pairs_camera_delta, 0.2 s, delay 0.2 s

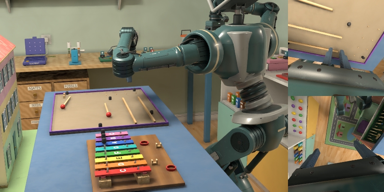R 381 -284 2066, 2 96 26, -75 19 -63, 110. L -70 -79 1789, 2 96 27, -19 -26 95, 23. Base. Camera 505, -2 -96 -26

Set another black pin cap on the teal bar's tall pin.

R: position x=+0 y=+0 z=+0 | L: position x=+12 y=-30 z=+111 rotation rx=+0.3 ry=+0.0 rz=+0.1 | base forward=+0 left=+0 turn_left=+0.0
